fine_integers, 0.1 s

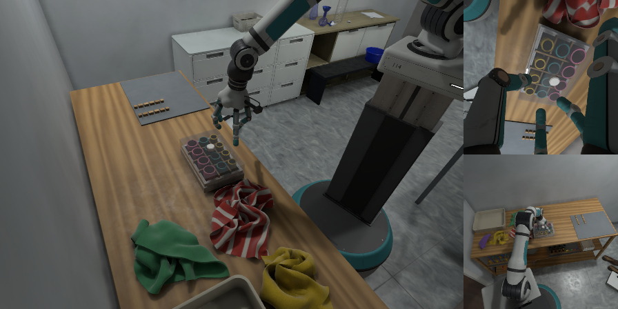R 602 -379 203, 9 -11 -99, 63 -76 14, 55, tips 0 -35 147, 109 -35 133, 21 29 147, -21 29 147, -113 -37 129. Base. Camera 1150 156 769, -54 -50 -68, -71 70 5
60237,-37891,20343,28311,10242,694,5493,0,-3531,14667,10901,-3499,13280,2074,2886,14679,-2076,2886,14676,-11270,-3665,12918,0,0,0

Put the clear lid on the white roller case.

59445,-37324,20939,28372,10249,636,5515,0,-3518,14662,11184,-3605,12995,2078,2866,14632,-2071,2874,14681,-11301,-3670,12879,-4,2,0
